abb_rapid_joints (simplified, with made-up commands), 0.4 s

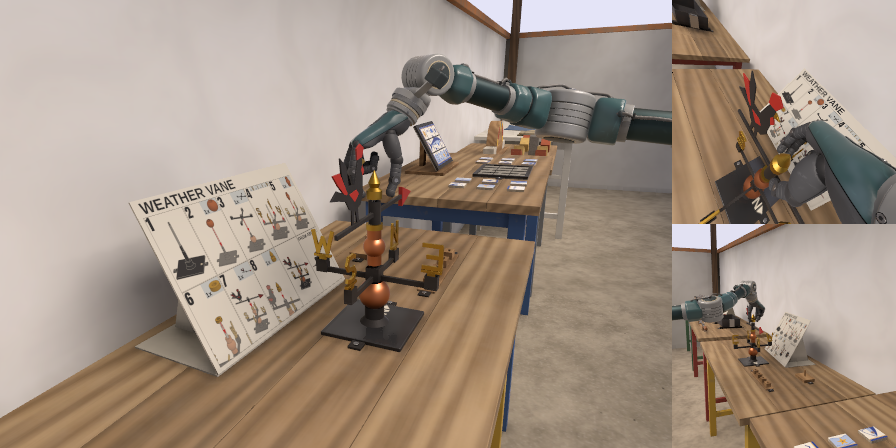R joints 95 21 -77 58 86 -67 18, 720 -11 257, -8 18 -98, 92 39 0, 37, tips 15 21 124, 24 73 125, 6 73 125, -9 40 64, -21 39 56. Torso joints 609. Base. Camera 572 777 429, 26 -92 -28, -96 -26 -2
MoveAbsJ [95.1,21.1,-76.6,58.3,86.0,-66.8,18.3], v10, fine, tool0;
g_MoveTo 37.1;
Set_thumb [15.0,20.8,124.2];
Set_index [23.9,72.8,125.3];
Set_middle [6.3,73.0,125.4];
Set_ring [-9.5,39.7,64.2];
Set_little [-21.4,39.1,56.3];
Set_torso [608.9];
Set_base [0.0,0.0,0.0];

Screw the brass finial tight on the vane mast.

MoveAbsJ [94.0,14.8,-69.8,41.4,97.1,-74.2,-14.4], v200, fine, tool0;
Set_thumb [14.7,20.0,124.3];
Set_index [23.9,72.9,125.2];
Set_middle [6.3,73.1,125.3];
Set_ring [-9.5,40.1,65.3];
Set_little [-21.4,39.1,58.3];
